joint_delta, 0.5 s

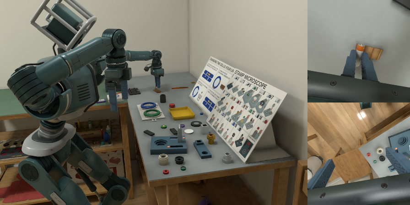R joints 133 58 -100 116 -58 104 -120, 343 -241 288, 0 -1 -100, 0 100 -1, 110. L joints 105 92 -113 53 -85 83 -4, 280 743 48, 1 -1 -100, -58 81 -1, 13. Torso joints 300. Base. Camera 659 -1148 616, -20 92 -33, 98 19 -5

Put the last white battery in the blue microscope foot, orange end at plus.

R501500500499501501500500 L588629545867391613711497
